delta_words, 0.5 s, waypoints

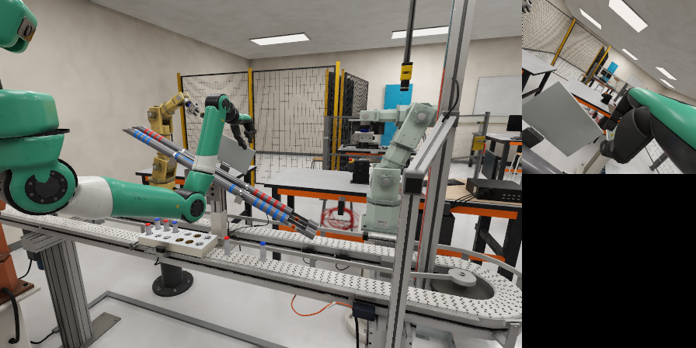R -63 154 1187, 21 91 35, 48 -41 78, 15, tips 21 33 153, 23 83 155, 9 54 93. Camera 1560, 0 24 97, 100 2 0

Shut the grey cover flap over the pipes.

R left 7 down 25 away 54 tipaway 1 ccw 8t500500500i499500500m500500501
